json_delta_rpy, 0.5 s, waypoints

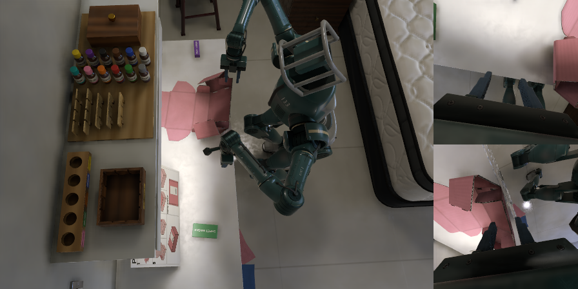R 324 -119 204, 4 29 -96, -99 16 1, 40. L 386 241 162, 9 -1 -100, -4 -100 0, 59. Base. Camera 459 689 1514, -3 -35 -93, -100 6 1

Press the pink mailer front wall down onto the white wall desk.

{"right": {"position": {"x": 1.6, "y": 16.1, "z": -56.5}, "rotation": {"roll": -0.1, "pitch": 0.2, "yaw": 0.5}, "grip": 0.23}, "left": {"position": {"x": 0.1, "y": 0.1, "z": 0.2}}, "base": {"forward": 0.0, "left": -0.1, "turn_left": 0.0}}
